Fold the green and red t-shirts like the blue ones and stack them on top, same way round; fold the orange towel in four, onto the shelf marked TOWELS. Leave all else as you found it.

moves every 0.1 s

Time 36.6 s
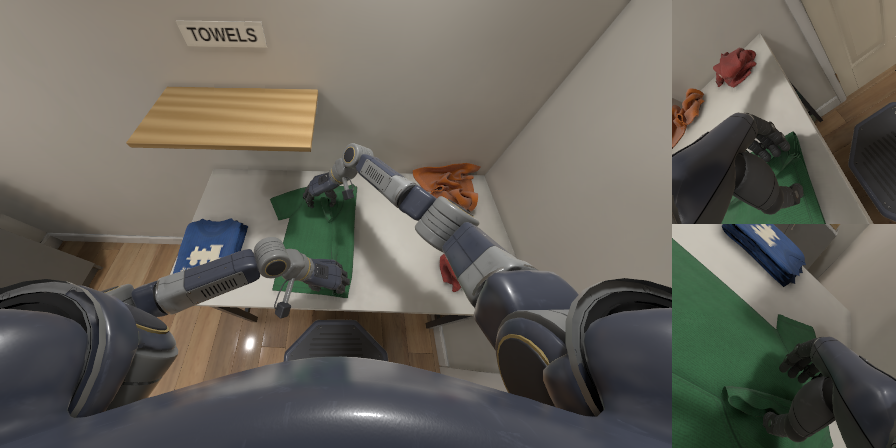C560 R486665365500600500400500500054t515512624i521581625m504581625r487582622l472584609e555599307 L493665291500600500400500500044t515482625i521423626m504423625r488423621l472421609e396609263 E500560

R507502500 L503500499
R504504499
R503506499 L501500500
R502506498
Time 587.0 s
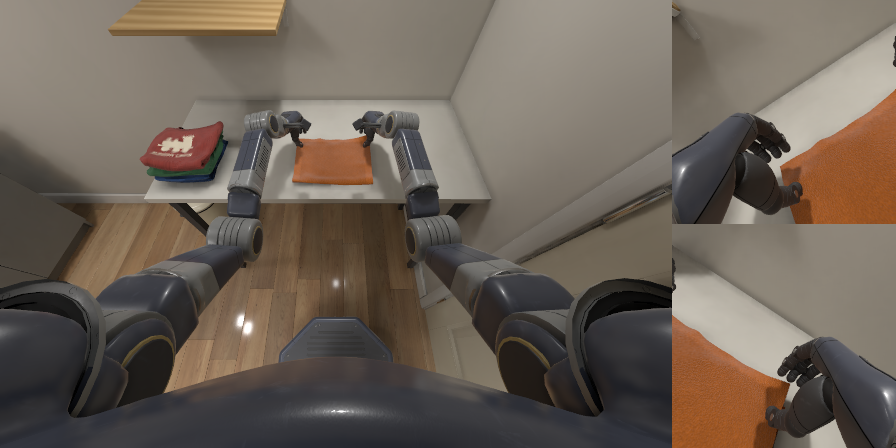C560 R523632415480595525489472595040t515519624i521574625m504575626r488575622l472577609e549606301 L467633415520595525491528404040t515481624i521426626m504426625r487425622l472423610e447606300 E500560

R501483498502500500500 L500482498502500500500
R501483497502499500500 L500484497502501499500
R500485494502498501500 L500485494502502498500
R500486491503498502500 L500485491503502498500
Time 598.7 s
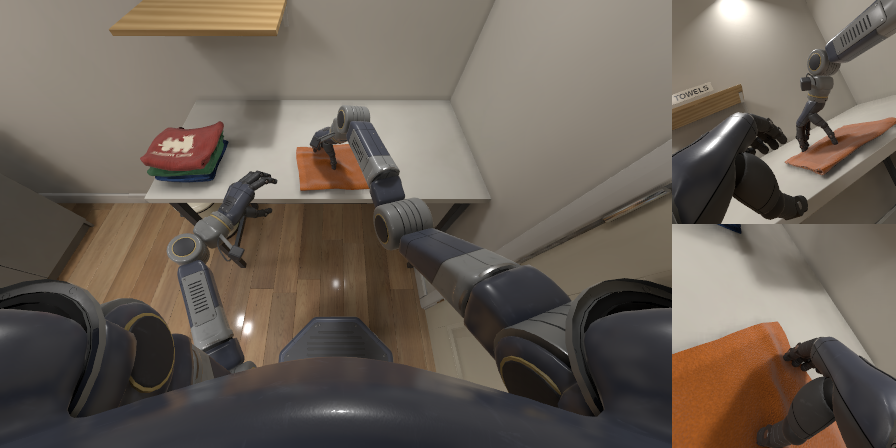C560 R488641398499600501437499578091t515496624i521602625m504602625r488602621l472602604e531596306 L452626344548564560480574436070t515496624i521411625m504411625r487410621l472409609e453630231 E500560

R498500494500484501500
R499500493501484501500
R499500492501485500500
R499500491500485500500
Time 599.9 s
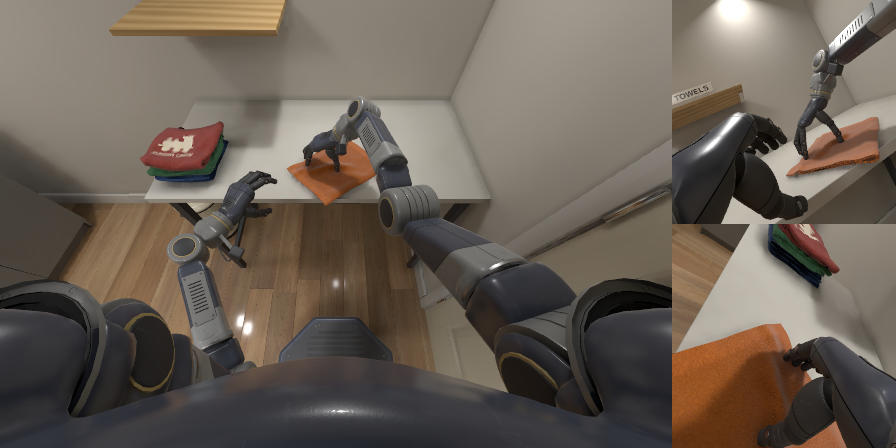C560 R487641388498600501404498528091t515496624i521601626m504602625r488602621l472602604e533591309 L452626344548564560480574436070t515496624i521411625m504411625r487410621l472409609e453630231 E500560

R501500490500493500500
R501500491499494500500
R501500492499496500500
R501500493500498500500i500499500
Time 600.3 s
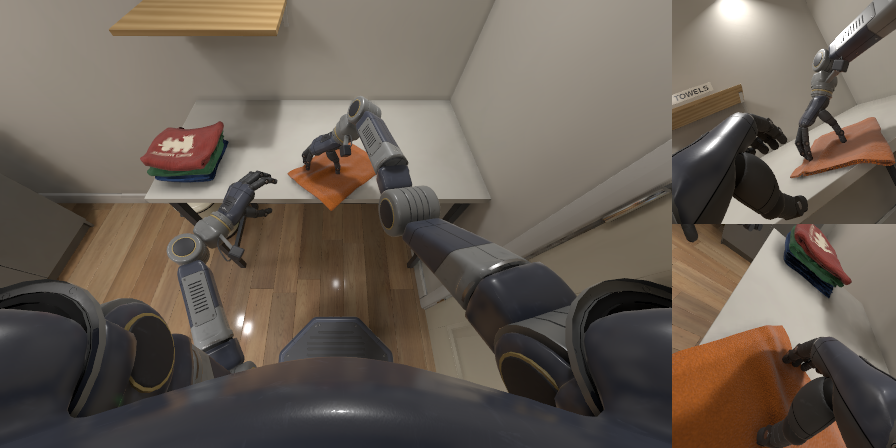C560 R487641385499600500402499520089t516496624i521598626m504602625r488602621l472602604e533591309 L452626344548564560480574436070t515496624i521411625m504411625r487410621l472409609e453630231 E500560

R500500494
R500500495500499500500i500498500
R500500496i501498501
R501500497
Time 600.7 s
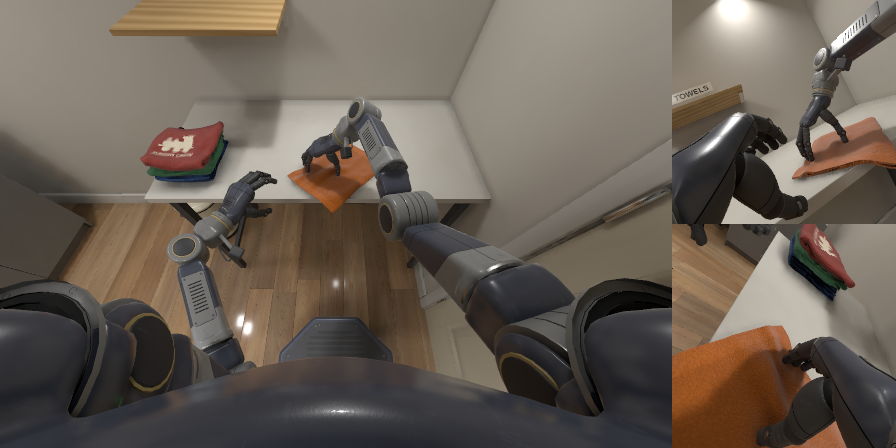C560 R487641383499600501402499518089t516495624i521597626m504602625r488602621l472602604e533593308 L452626344548564560480574436070t515496624i521411625m504411625r487410621l472409609e453630231 E500560

R501500497i501498501
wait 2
Ri500499500
Ri499500500
hold
Ri500501500
hold
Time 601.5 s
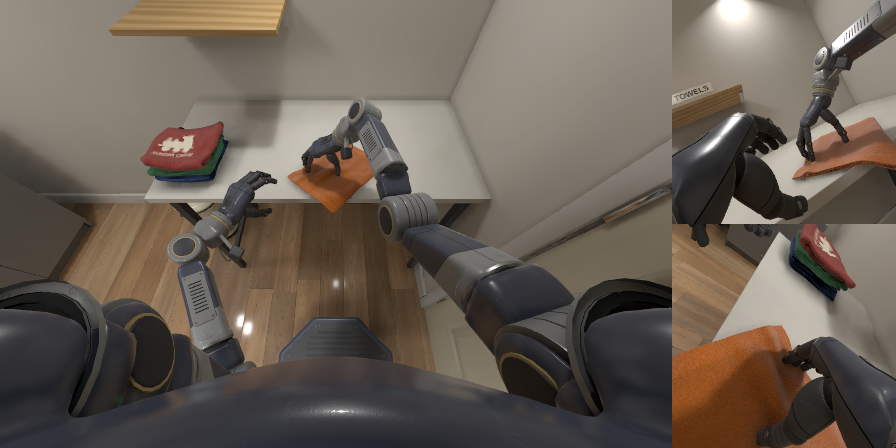C560 R487641383499600500402499518089t516495624i521598627m504602625r488602621l472602604e533594308 L452626344548564560480574436070t515496624i521411625m504411625r487410621l472409609e453630231 E500560

hold
Ri500501499
Ri500502499
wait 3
Ri500499500
hold
Ri500498500
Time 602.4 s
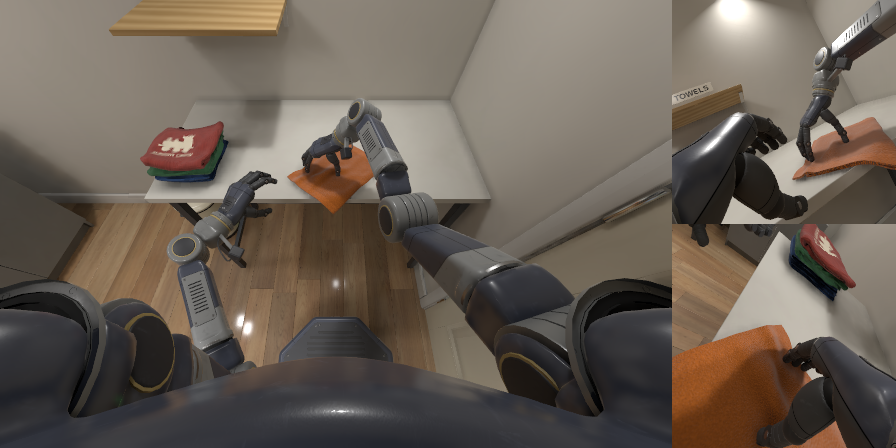C560 R487641383499600500402499518090t516495624i521599626m504602625r488602621l472602604e533594308 L452626344548564560480574436070t515496624i521411625m504411625r487410621l472409609e453630231 E500560

Ri500498501
Ri500497501
Ri500497501
Ri500497501
hold
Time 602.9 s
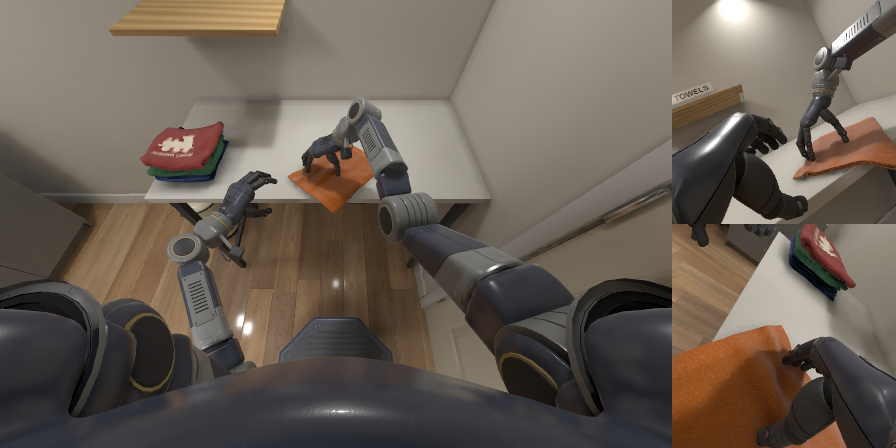C560 R487641383499600500402499518088t516495624i521596627m504602625r488602621l472602604e533594308 L452626344548564560480574436070t515496624i521411625m504411625r487410621l472409609e453630231 E500560

hold
Ri501499500
Ri501500500
hold
Ri500501499
Ri500502499
hold
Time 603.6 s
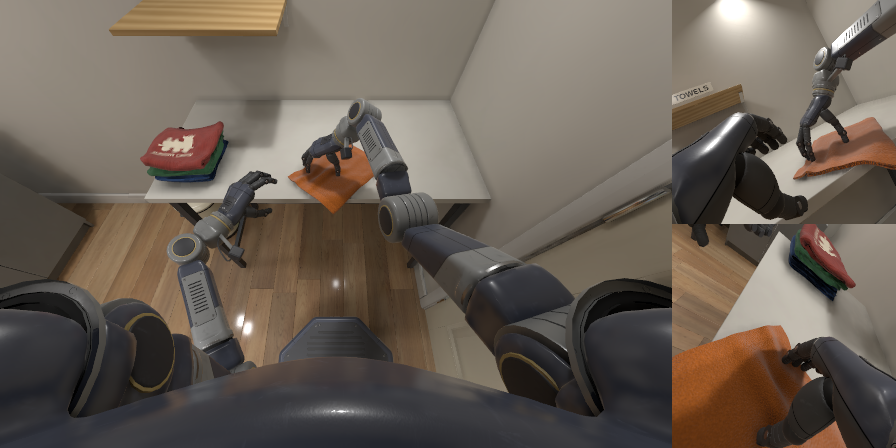C560 R487641383499600500402499518089t516495624i521597626m504602625r488602621l472602604e533594308 L452626344548564560480574436070t515496624i521411625m504411625r487410621l472409609e453630231 E500560

hold
Ri500503500
Ri500504499
hold
hold
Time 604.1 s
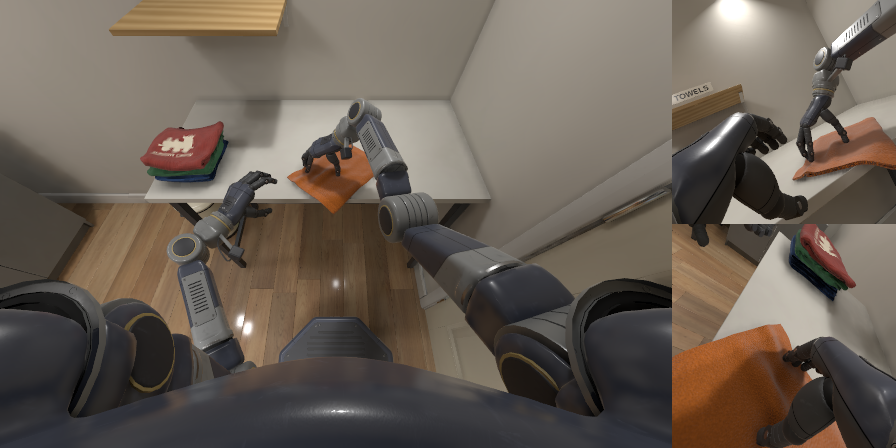C560 R487641383499600500402499518090t516495624i521599626m504602625r488602621l472602604e533594308 L452626344548564560480574436070t515496624i521411625m504411625r487410621l472409609e453630231 E500560

hold
Ri500504499
Ri500505498
hold
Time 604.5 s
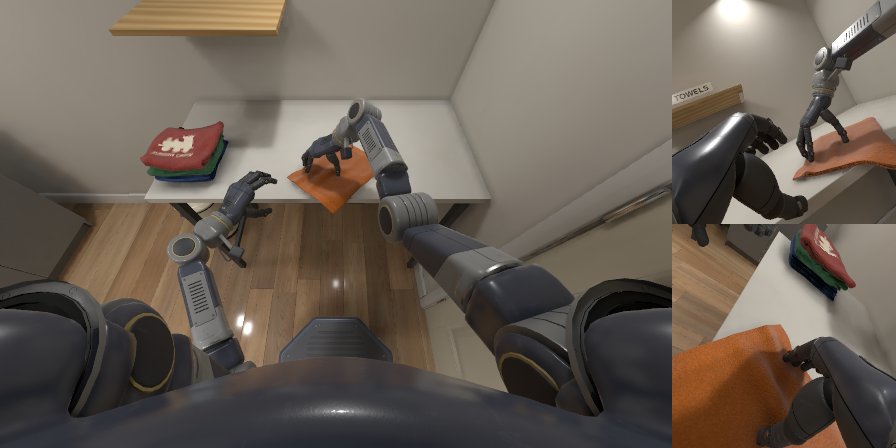C560 R487641383499600500402499518090t516495624i521600626m504602625r488602621l472602604e533594308 L452626344548564560480574436070t515496624i521411625m504411625r487410621l472409609e453630231 E500560

Ri500502499
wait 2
R500499499t500502502i500501499m500495501r500495500l500496502
R500497499t499501501i500501499
R501494499500501501500m500496500
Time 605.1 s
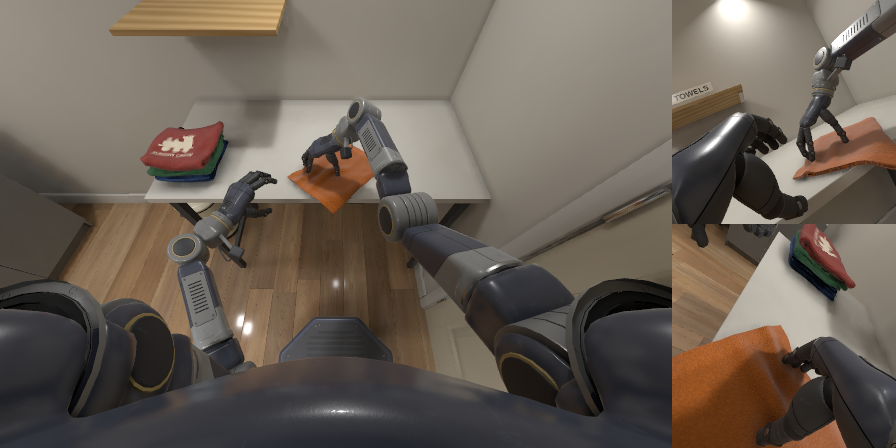C560 R487641383499600500402499518086t515496625i521596627m504599626r488599621l472599605e533594308 L452626344548564560480574436070t515496624i521411625m504411625r487410621l472409609e453630231 E500560

R501492499500502501500
R501491499500502500500
R501490498500502500500i500504498
R502491498501506500500t500504500i500506498m500498500r500498500l500498501
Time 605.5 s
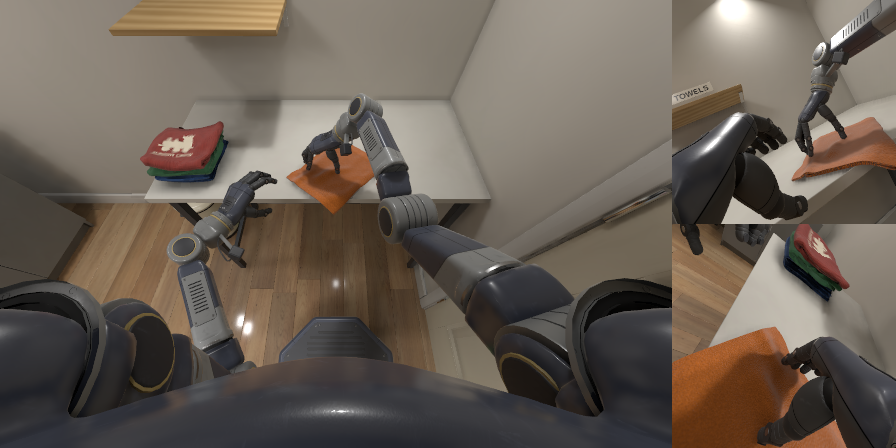C560 R487637383498600500402498521084t515497625i521595627m504597625r488598621l472598606e533595307 L452626344548564560480574436070t515496624i521411625m504411625r487410621l472409609e453630231 E500560

R504493499500510500500t501514502i500501500m500496501
R508494500500514500500t500499499i500504498m501500500r500501500l500501500
R513494500500517500500t500495499m500502500
R516495499500519500500
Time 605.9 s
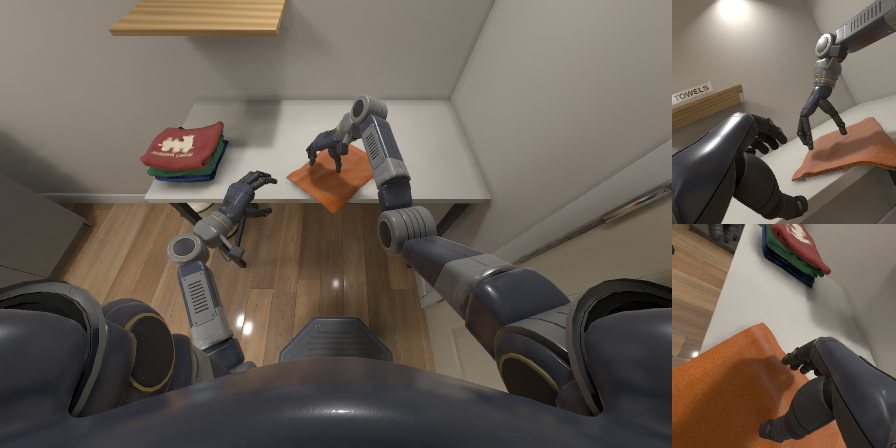C560 R490635383499600501408498540081t515500625i520596627m504596625r488598621l472597606e534601303 L452626344548564560480574436070t515496624i521411625m504411625r487410621l472409609e453630231 E500560

R516496499500519500500m500501500
R514498499500518500500t500499500
R512499500500517500500i501505498
R511501500500516500500t500510501i500504499m500497500
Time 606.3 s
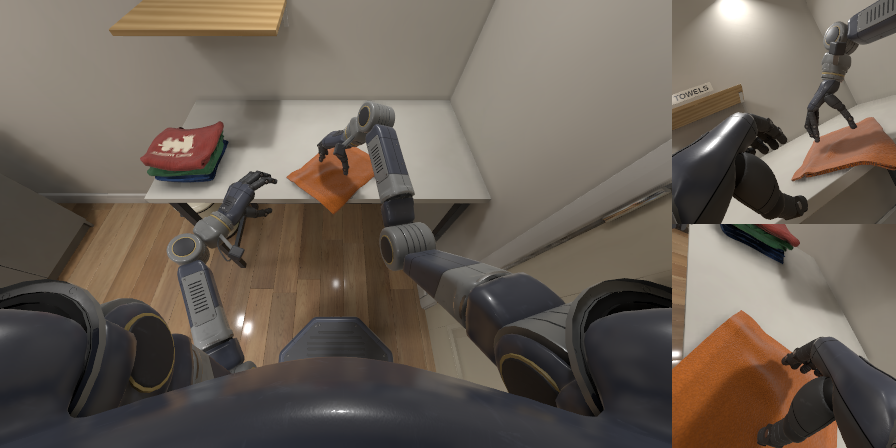C560 R497634383499600501423498564085t515496624i520595627m504597625r488598621l472597606e535608298 L452626344548564560480574436070t515496624i521411625m504411625r487410621l472409609e453630231 E500560

R510502500500516499500t501500500i501506498m499500500
R509504499500516499500t500499500i500503498m500501500
R507505499500515500500
R505505500500513500500
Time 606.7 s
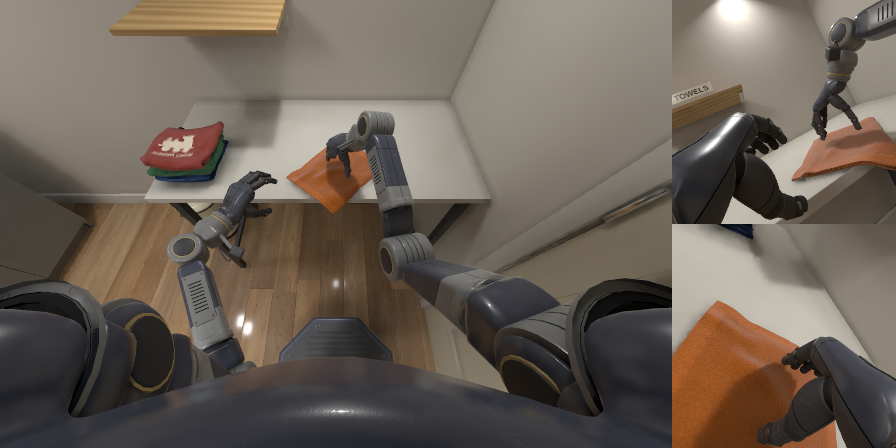C560 R500636384499600501441499580084t515497625i521595627m504598625r488598621l472597606e535612293 L452626344548564560480574436070t515496624i521411625m504411625r487410621l472409609e453630231 E500560

R503506499500510499500t500499500i500504498
R501507499500505499500
R501508499500502500500t500504500i500507498m500499500
R501508499t500514501i500502499m500496500
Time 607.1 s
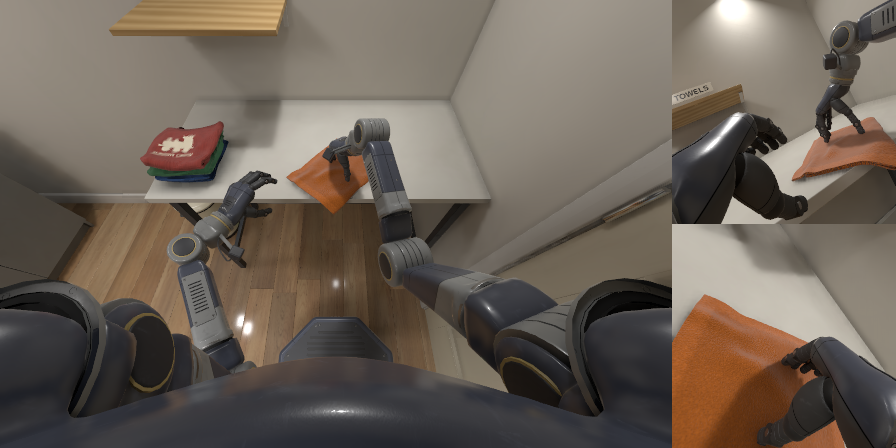C560 R501639384500600501449499586084t515497625i520595627m504598625r488598621l472597606e535613292 L452626344548564560480574436070t515496624i521411625m504411625r487410621l472409609e453630231 E500560

R501507499500501500500t501523501i500496501m500494500
R501505499t500495500i501505499m500501500
R501503499i501505498
hold
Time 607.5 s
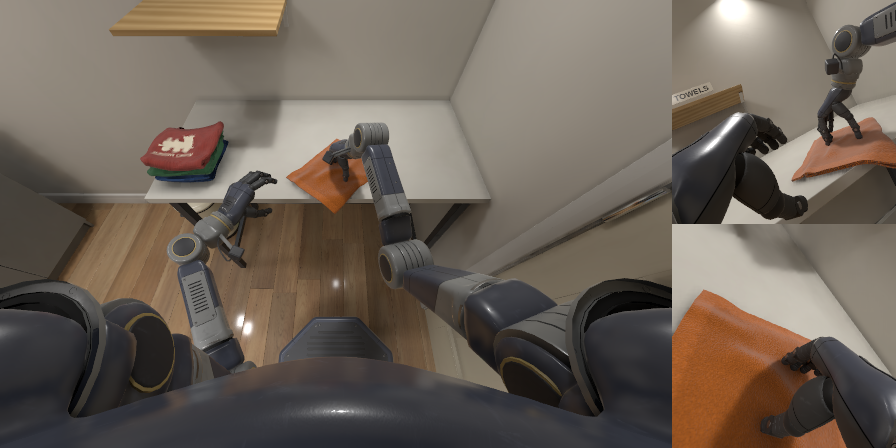C560 R501641384500600501449499586079t515503626i521597627m504596625r488598621l472597606e535614291 L452626344548564560480574436070t515496624i521411625m504411625r487410621l472409609e453630232 E500560

R501502499
Rt500498499
Ri500503498
Rt500502500i500505498m500498500r500497500l500499501
Rt501514501i500499500m500495500r500496500l500498501
R500502499500499500500t501524501i500494501m500492500
